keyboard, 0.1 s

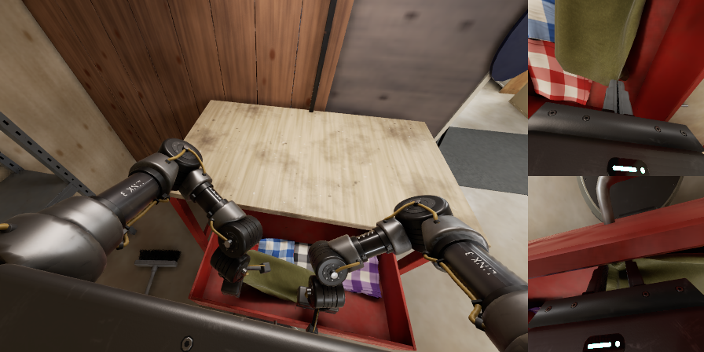R 153 773 90, 0 100 -3, -98 1 17, 30. L -81 712 151, 0 100 0, -18 0 -98, 1. Base. Camera 1457, 0 77 64, 100 0 0

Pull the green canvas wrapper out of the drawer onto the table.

R> x4 L> x1
